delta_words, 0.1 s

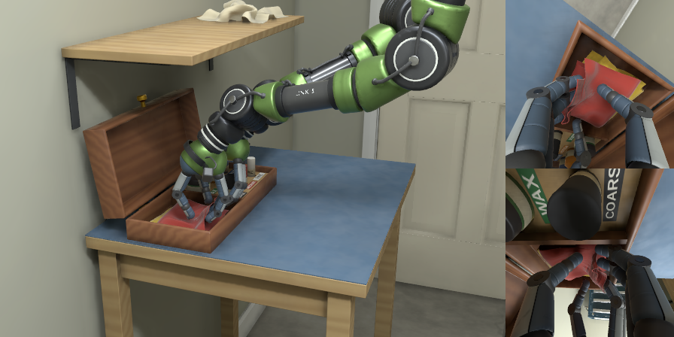R -78 510 1259, -23 92 -32, 93 11 -35, 18, tips 0 -18 146, 12 17 146, -12 17 147. L -107 505 1177, -9 99 6, -99 -9 -8, 19, tips 0 19 146, 12 -17 146, -12 -17 146. Base. Camera 559, 0 33 94, 100 0 0

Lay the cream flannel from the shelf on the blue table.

R right 1 up 1 near 1 tipaway 0 close 1t500499500i500500499m500500500 L right 2 up 1 near 1 tipaway 0 close 1t500500500i500500501m500500500
